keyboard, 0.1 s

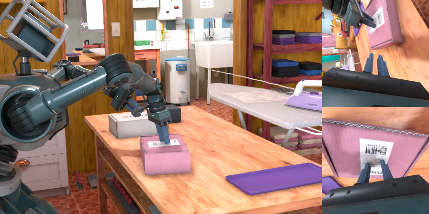R 1 483 1726, 19 98 9, -45 0 89, 30. L -100 410 1889, 71 58 -40, -50 82 29, 13. Base. Camera 577, -1 20 98, 100 3 0

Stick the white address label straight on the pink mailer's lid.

R> a8 r5 s1
